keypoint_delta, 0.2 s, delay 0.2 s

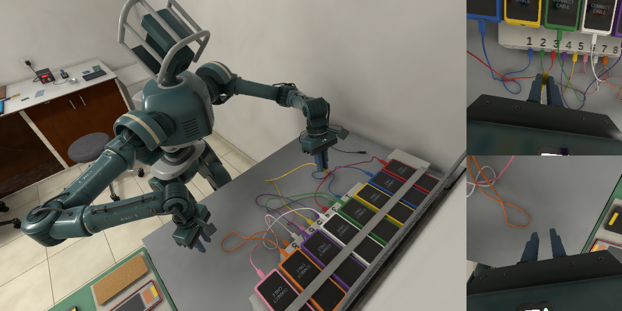R -155 646 341, 16 99 -6, -39 1 -92, 23. L 246 596 573, 16 94 -30, -87 -1 -50, 11. Base. Camera 766, -7 66 74, 99 10 0

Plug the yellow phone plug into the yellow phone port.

R500500500 L575546483524501511501500505 B500500500
